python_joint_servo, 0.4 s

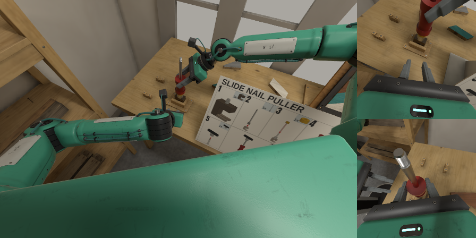R joints 93 48 -110 108 -64 32 -42, 571 -94 163, 11 71 -69, 99 -15 0, 48. L joints 52 21 -87 126 10 -90 -105, 460 -46 95, 66 -27 -71, -37 -93 1, 30. Torso joints 678. Base. Camera 122 -12 631, 49 -8 -87, -17 -99 0
right.servo_j([1.620, 0.842, -1.924, 1.882, -1.115, 0.554, -0.728])
right.gripper.move(0.048)
left.servo_j([0.913, 0.362, -1.527, 2.198, 0.180, -1.566, -1.833])
left.gripper.move(0.030)
torso.move(0.678)
base.move(0.000, 0.000, 0.000)

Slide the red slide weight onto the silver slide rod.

right.servo_j([1.616, 0.842, -1.921, 1.879, -1.112, 0.555, -0.732])
right.gripper.move(0.110)
left.servo_j([0.913, 0.362, -1.527, 2.197, 0.180, -1.565, -1.833])
